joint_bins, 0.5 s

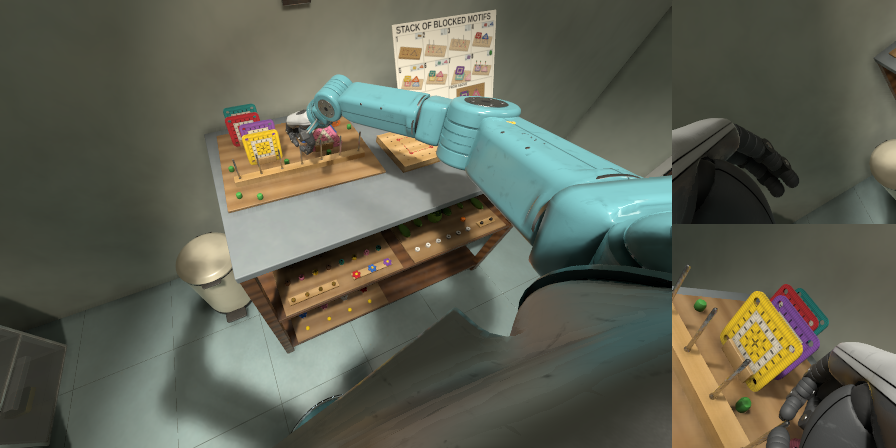R joints 81 38 -78 60 65 -41 17, 713 -294 80, 11 2 -99, 98 17 11, 2, tips 18 34 106, 18 59 108, 6 43 74. L joints 88 41 -29 99 55 -115 30, 548 301 382, 0 0 -100, -100 0 0, 49, tips 15 -10 124, 24 -72 126, 6 -75 125. Torso joints 258. Base. Head -33 52. Camera 150 -41 525, 51 -34 -79, -55 -83 0

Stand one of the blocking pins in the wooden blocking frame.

128 128 128 128 128 128 128 0 128 133 129 128 123 129 128 128 128 128 128 128 128 128 128 128 72 128 123 127 128 131 127 128 132 128 128 128 128 128 128 128
